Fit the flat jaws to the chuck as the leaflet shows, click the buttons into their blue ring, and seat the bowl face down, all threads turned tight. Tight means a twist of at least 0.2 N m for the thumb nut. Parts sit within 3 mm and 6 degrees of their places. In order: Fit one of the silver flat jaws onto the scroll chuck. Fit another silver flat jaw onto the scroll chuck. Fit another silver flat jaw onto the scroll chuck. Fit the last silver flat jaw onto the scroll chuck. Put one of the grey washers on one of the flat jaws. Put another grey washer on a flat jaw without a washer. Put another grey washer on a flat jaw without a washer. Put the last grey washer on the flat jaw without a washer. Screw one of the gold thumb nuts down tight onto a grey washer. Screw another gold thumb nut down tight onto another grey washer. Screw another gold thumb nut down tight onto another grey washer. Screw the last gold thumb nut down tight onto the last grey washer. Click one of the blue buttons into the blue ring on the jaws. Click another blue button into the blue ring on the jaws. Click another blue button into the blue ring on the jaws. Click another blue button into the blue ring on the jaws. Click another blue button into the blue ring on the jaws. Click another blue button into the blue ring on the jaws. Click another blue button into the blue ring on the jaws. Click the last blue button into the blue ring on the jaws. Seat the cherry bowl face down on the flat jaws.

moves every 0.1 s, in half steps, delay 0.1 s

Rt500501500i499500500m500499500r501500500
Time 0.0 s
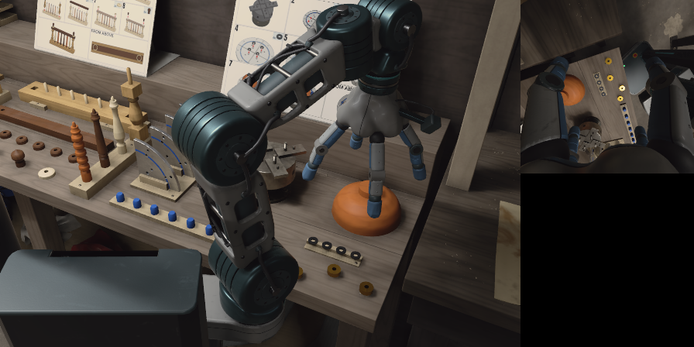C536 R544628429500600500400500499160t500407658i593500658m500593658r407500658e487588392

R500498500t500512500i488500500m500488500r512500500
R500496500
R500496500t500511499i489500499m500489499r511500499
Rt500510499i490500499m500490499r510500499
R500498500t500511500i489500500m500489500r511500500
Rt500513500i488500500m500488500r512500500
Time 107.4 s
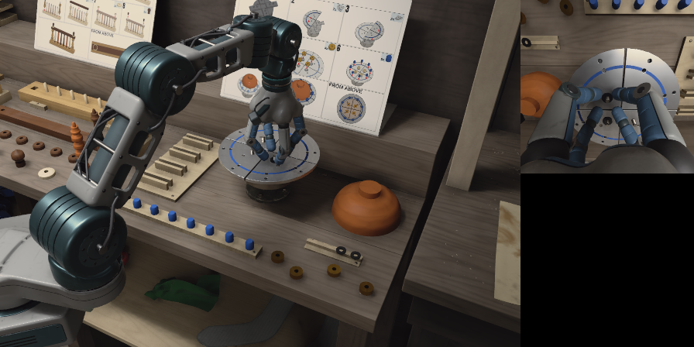C536 R508658490500600500469500595031t500475657i525500658m500525657r475500657e459589436

R547466435507500493500
R562488411502500498500
R569512404495500505500
R572532406
R568542406498500504500
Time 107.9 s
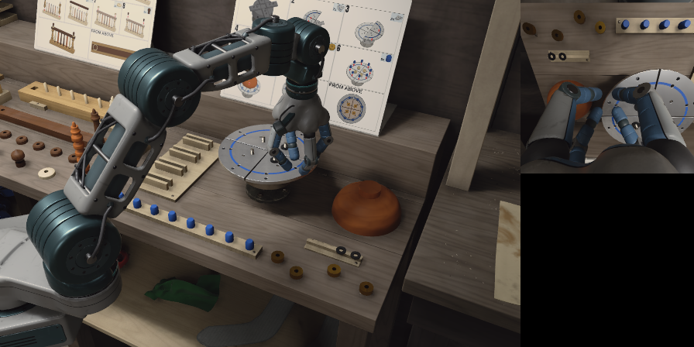C536 R522655471501600501469499595031t500475657i525500658m500525657r475500657e462588427

R564552405
R564562411
R556576422e535538466
R549584434
R532584456
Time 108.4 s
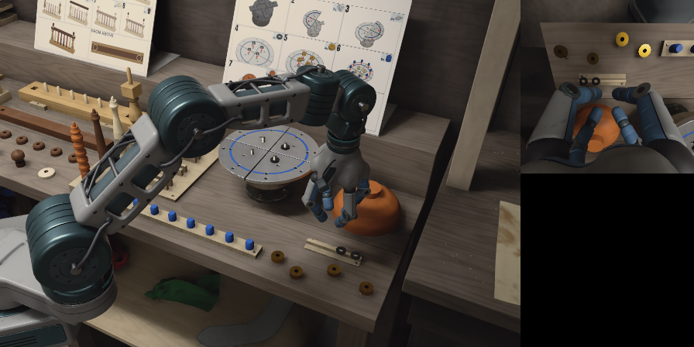C536 R538671448499600501468499595031t500475657i525500658m500525657r475500657e473595418

R517576478
R505560493
R500544498
R500526500
hold
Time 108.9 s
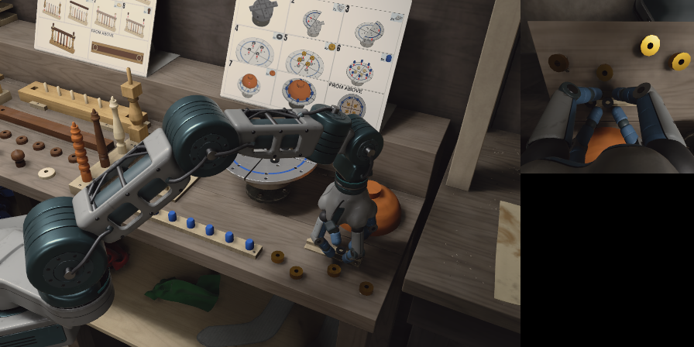C536 R541688444500600500469499595031t500475657i525500658m500525657r475500657e478602416

Ri501500500
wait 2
R499500504
hold
R499500504
hold
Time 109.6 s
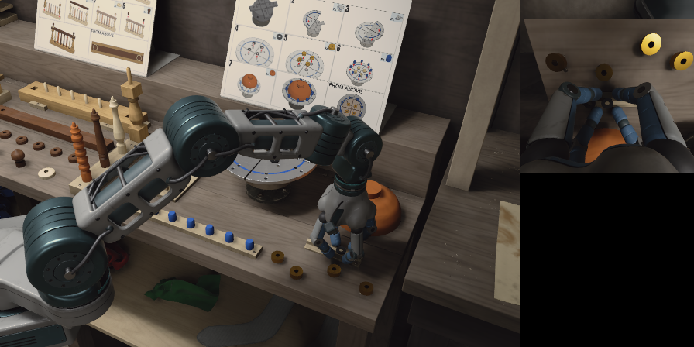C536 R541688444500600500469500595031t500475657i525500657m500525657r475500657e478603416

hold
Rt500504500i496500500m500495500r504500500
Ri495500500
Rr504500500
Rt500504500i495500500m500495500r504500500
Rt500504500i495500500m500495500r504500500
Rt500504500i495500500m500495500r504500500
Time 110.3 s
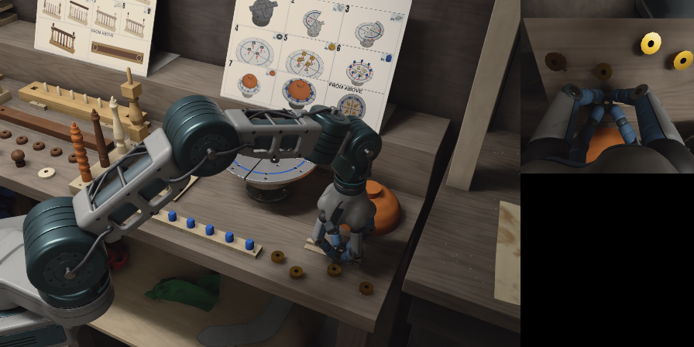C536 R541688444500600500469500595022t500479657i520500657m500520657r479500657e478603417

Rt500499500i500500499m500500499r505500500
Rt500502499i496500498m500496498r503500498
Rt500506497i490500495m500490495r509500495
Rt500510495i484500492m500485492r513500492
R500498500t500510495i484500492m500485492r513500493
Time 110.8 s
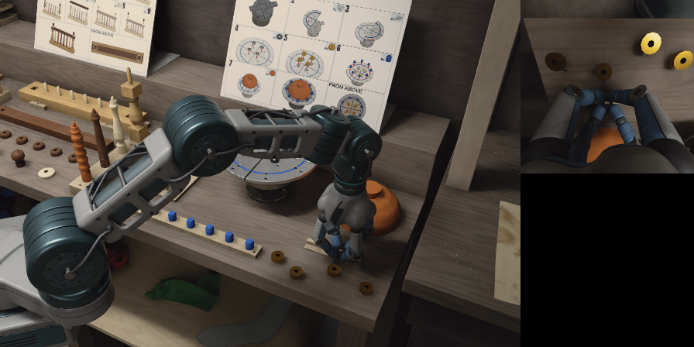C536 R541688444500600500469500595017t500481657i518500657m500517657r482500657e478603417

R500480500m500486493
R499456504
R492426515
R482408530
R469406553
